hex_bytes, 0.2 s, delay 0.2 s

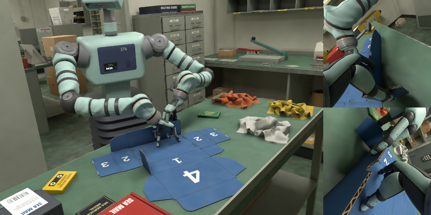R -5 498 1022, 6 99 -13, 92 0 39, 56, tips 12 -8 104, 13 86 105, 5 37 62. L 3 453 1121, -11 99 8, 62 1 79, 50, tips 14 3 104, 10 -83 104, 5 -36 63. Base. Camera 510, -2 32 95, 100 7 0

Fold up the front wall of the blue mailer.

8038057FE8008008007CD8008008008008008008008008007C686B7CB7EC7E993966B7F27FA7EF803814808800800800800800800
